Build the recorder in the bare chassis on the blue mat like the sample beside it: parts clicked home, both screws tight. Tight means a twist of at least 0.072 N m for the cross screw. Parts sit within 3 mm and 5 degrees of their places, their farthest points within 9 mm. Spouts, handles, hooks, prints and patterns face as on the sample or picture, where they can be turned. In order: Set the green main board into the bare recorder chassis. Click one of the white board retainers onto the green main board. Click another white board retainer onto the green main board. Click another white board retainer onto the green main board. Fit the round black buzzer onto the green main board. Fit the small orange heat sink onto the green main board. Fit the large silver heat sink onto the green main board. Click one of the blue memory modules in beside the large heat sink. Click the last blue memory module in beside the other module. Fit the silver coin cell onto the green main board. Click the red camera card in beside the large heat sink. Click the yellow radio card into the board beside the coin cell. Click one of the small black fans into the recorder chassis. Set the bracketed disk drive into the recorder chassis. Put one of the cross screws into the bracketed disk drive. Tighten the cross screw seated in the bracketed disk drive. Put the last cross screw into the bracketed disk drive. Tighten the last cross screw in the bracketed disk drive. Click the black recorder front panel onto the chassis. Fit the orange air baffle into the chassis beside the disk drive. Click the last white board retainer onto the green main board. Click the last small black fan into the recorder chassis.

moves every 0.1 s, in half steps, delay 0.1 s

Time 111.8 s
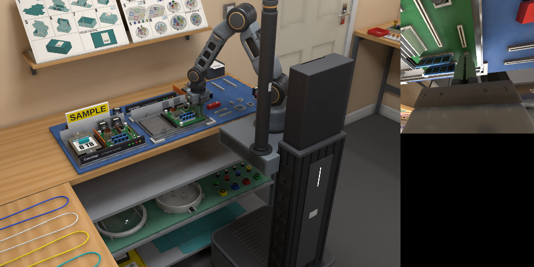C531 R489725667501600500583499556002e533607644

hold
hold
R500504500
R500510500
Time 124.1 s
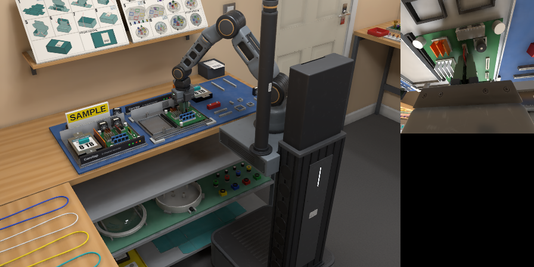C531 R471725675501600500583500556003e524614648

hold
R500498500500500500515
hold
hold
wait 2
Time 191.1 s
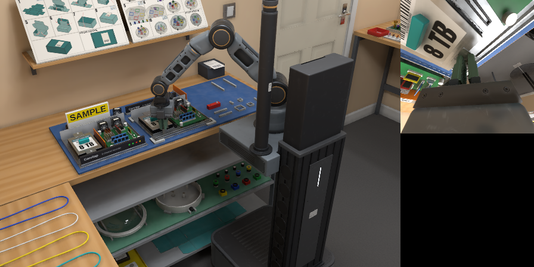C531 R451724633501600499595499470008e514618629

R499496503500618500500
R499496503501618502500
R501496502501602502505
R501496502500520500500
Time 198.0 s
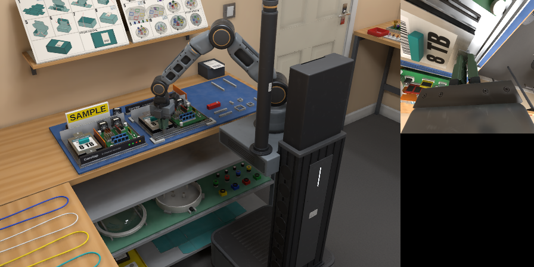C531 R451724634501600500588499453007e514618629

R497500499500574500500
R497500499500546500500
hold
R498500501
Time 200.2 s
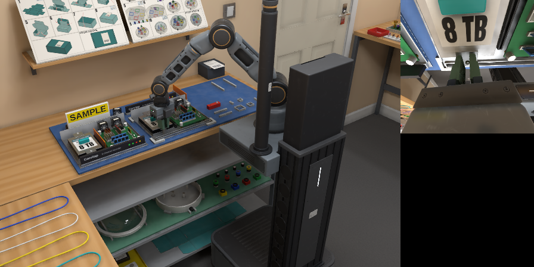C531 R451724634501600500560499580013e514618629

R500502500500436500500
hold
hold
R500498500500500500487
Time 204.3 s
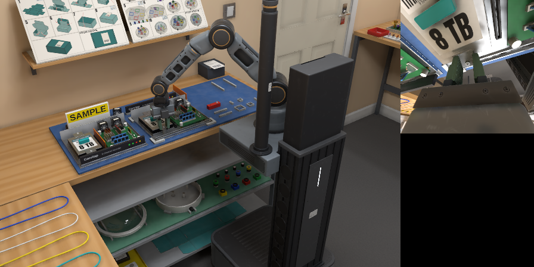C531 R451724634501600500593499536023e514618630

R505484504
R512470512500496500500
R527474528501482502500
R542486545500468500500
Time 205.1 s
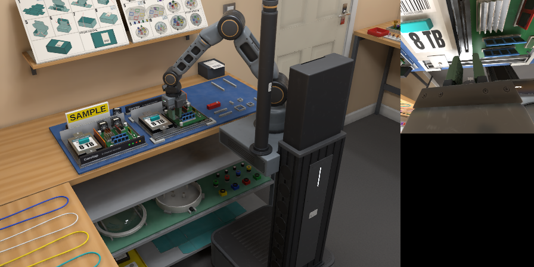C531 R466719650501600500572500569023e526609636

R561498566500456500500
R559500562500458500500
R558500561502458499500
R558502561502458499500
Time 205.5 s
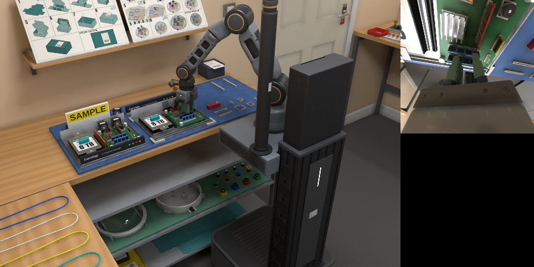C531 R480718664500600500546500589023e533606641

R560504564500456500500
R562506567500456500500
R563504569502454499500
R565504568502454499500
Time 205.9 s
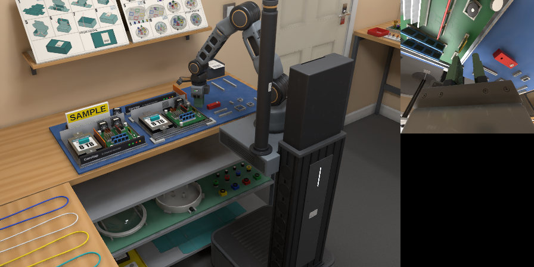C531 R493719679500600499514501599023e538605647

R565504568502454499500
R562506567502454499500
R557506563502458499500
R550504554501464497500
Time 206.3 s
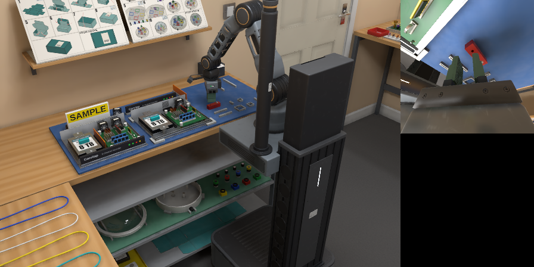C531 R506720693500600499481500598023e543605653

R537502538501472497500
R522502524500484500500
R509500511500492500500
R502500503
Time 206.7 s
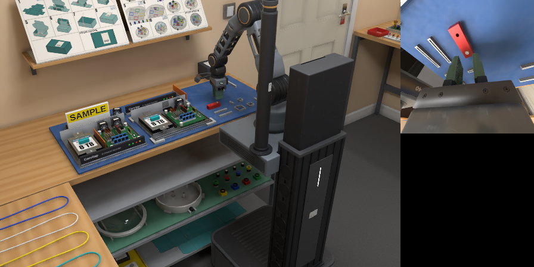C531 R512721699500600499467501594023e545606656

hold
hold
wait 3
R496514498500502500500
R492528495
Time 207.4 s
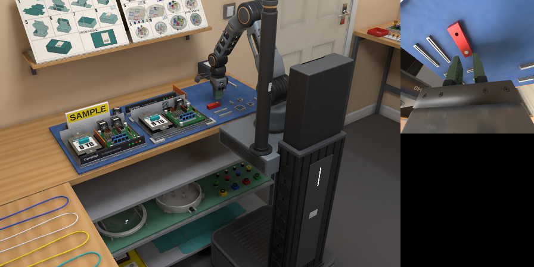C531 R512721699501600499467501594023e544606656

R493532497
R497526499
R499516498
hold
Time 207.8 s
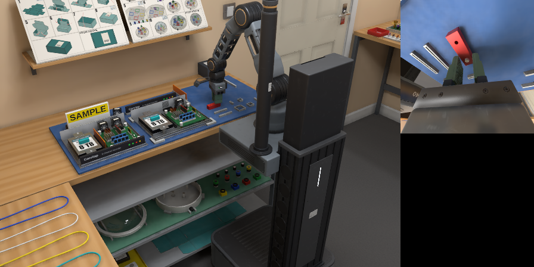C531 R511727698501600499468501595023e542609659

R500500500
R501498502501500502477
hold
R500500500
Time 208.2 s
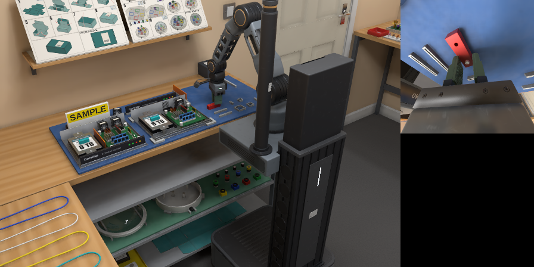C531 R511727698500600500468500595023e542609659

hold
hold
hold
hold
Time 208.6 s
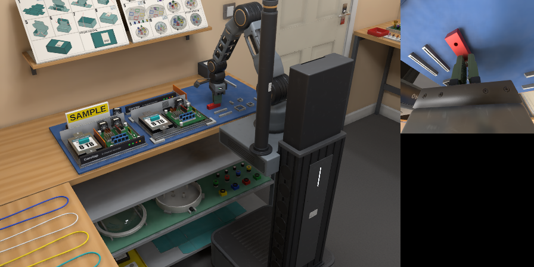C531 R511728698500600500468500595007e542609659

hold
R496482498
R490466495500496500500
R469462488500478500500
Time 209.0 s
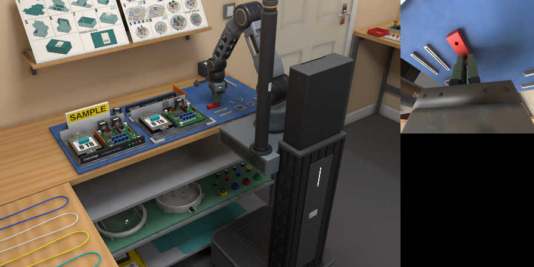C531 R510724698500600500466500594007e543607657

R446470481499456498500
R425480473499440498500
R411486470500430500500
R405488467501426502500
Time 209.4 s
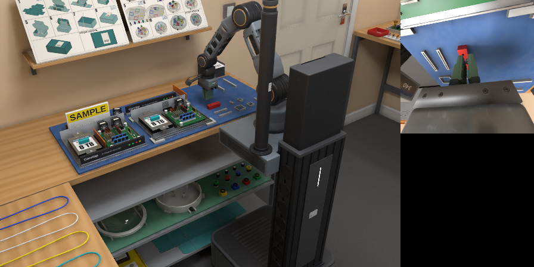C531 R495719693501600500431501572007e538608653

R405490467499426503500
R406488466498426501500
R406490466500426500500
R406492466500428500500
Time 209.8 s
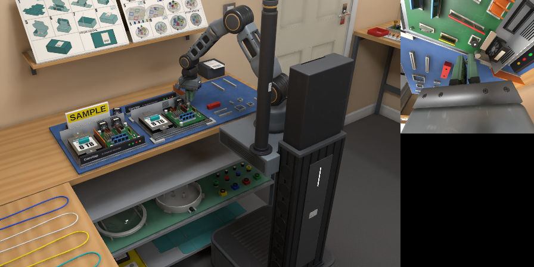C531 R474717685501600500403501524007e529611651

R405492467498426501500
R405494467498426501500
R405496467500426500500
R406496466501426502500
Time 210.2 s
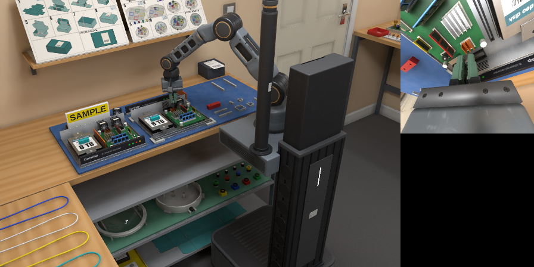C531 R453715677501600500405501468007e518619649

R406496466499428503500
R410496468500428500500
R417500471500432500500
R437510478500448500500
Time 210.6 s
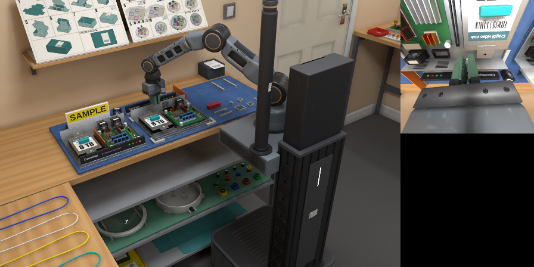C531 R433715670502600500435501424007e507630646

R461522486498468501500
R480528494499486503500
R493526500
R498514501500500500500
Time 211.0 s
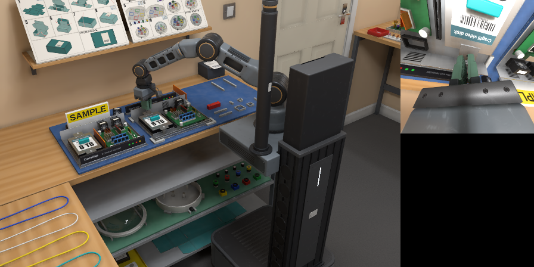C531 R428720668501600500448500415007e502637646

hold
hold
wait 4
R500504500
R499508503
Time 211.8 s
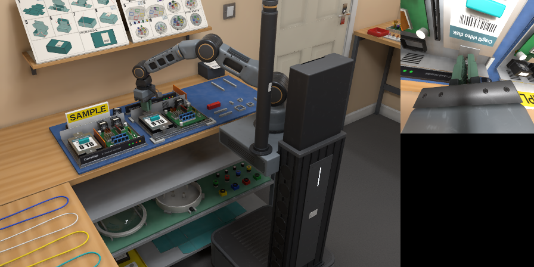C531 R428721668501600500447500415007e502637646

R499510503
R500508500
R500506500
R500506500
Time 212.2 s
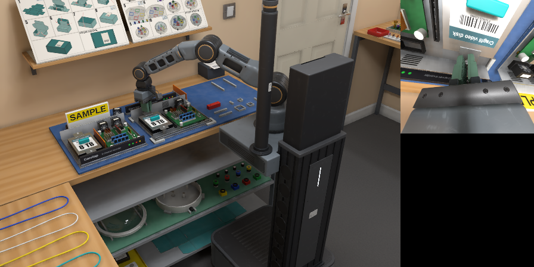C531 R427723668501600500447500415007e501638646

hold
R500504500
hold
hold
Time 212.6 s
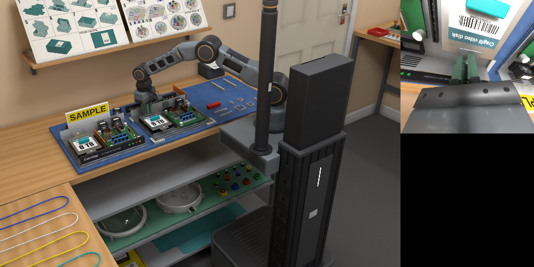C531 R427723668501600500447500415007e501639646

R500504500500550500500
R500504500500600500500
R500504500500618500500
R500504500500620500500
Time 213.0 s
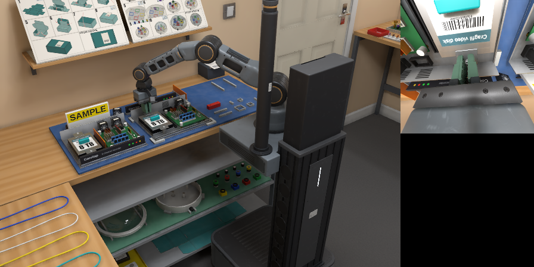C531 R428723668501600500409501458007e501639646

R500504500500620500500
R498504501500620500500
R498504501500618500500
R498504501500620500500
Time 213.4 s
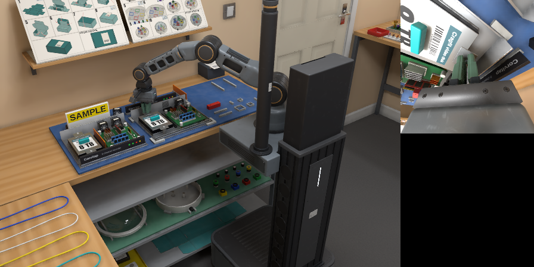C531 R428723668501600499410501544007e501639646

R498504501500620500500
R498504501502620499500
R498504501502620499500
R498504501500618500500
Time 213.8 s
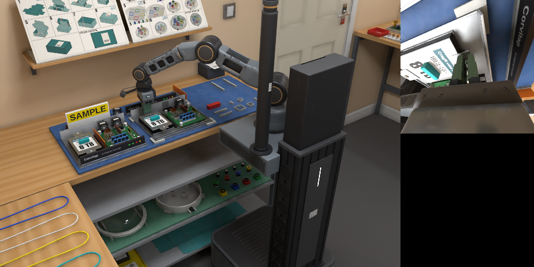C531 R428723668502600500478501598007e501639646

R498504501501620502500
R498504501501620502500
R498504501500620500500
R498504501500620500500
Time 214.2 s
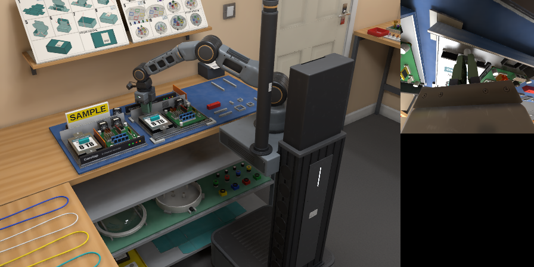C531 R428723668501600499562500578007e501639646

R498504501502620499500
R499504503502620499500
R499504503500620500500
R499504503501620502500
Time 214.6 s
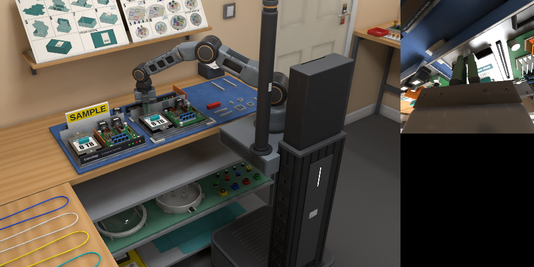C531 R428723668502600499600498500007e501639646

R499504503503618501500
R499504503502620499500
R499504503500620500500
R499504503500620500500
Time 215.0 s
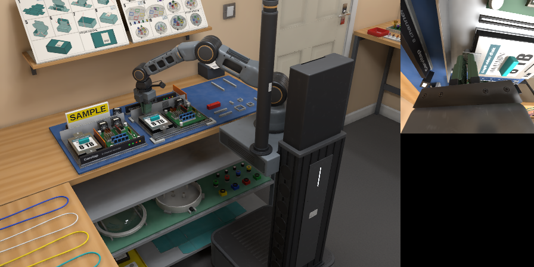C531 R428723668501600499563499423007e501639646

R499502503500620500500
R499502503502604499510
R498502501502520499506
R498502501500432500500
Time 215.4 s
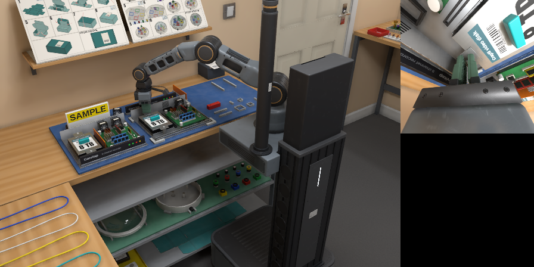C531 R428723668502600499510499401007e501639646

R499502503498390501500
R499502503498380501500
R500500500501380502500
R502500499501382502500
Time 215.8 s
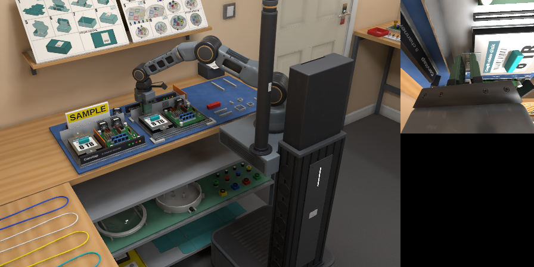C531 R427724669501600500582499443013e501639646

R502500499500380500500
R500500500499380498500
R500500500499382498500
R500500500498382501500
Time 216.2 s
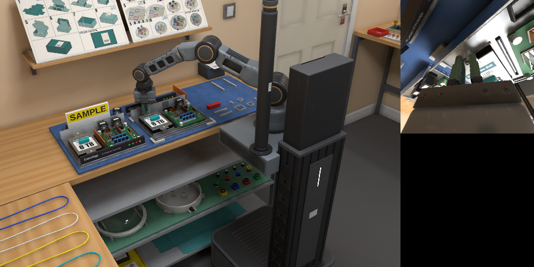C531 R427724669502600500596498528013e501639646

R500500500498380501500
R500500500500382500500
R500500500500382500500
R500500500500380500500
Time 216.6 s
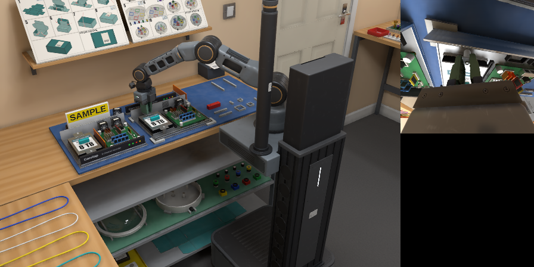C531 R427724668501600500538500593013e501639646

R501500502500380500500
R500500500500382500500
R500500500500382500500
R500500500500382500500
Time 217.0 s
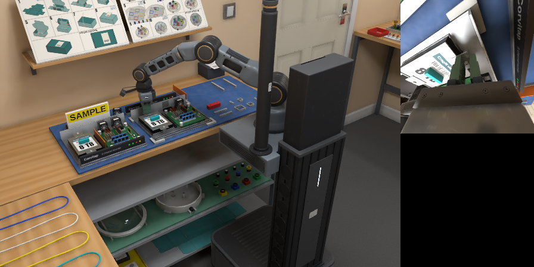C531 R427724669501600500451501587013e501639646

R500500500500380500500
R500500500500380500500
R500500500499382498500
R500500500499382498500
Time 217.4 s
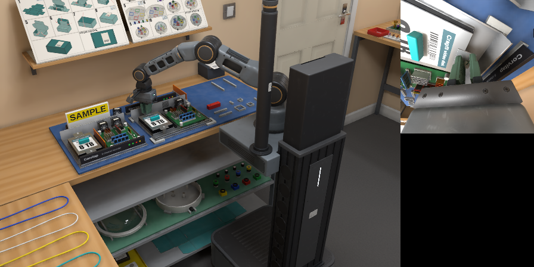C531 R427724668502600500401502516013e501639646

R500500500498382501500
R500498500498382501500
R501498502500382500500
R500500500500388500494
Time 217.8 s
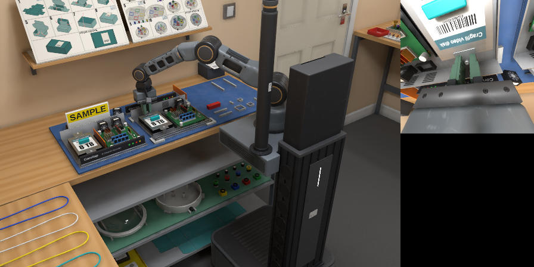C531 R427724669502600500426501433013e501639646

R500500500500430500500
R500500500500476500500
hold
hold
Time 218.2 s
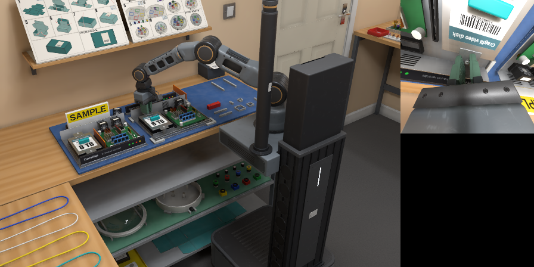C531 R427724668502600500450501413009e501639646

hold
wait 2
R502500499500550500500
R502500499500600500500
R500500500500616500500
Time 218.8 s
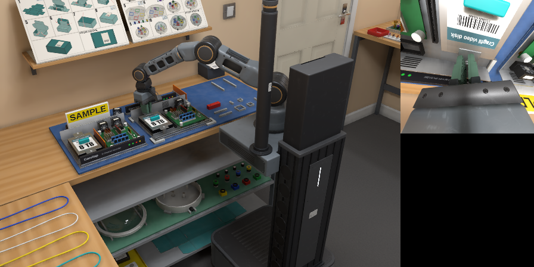C531 R427724669501600500429501429008e501639646

R500500500500618500500
R500500500500618500500
R500500500500618500500
R500500500502620499500
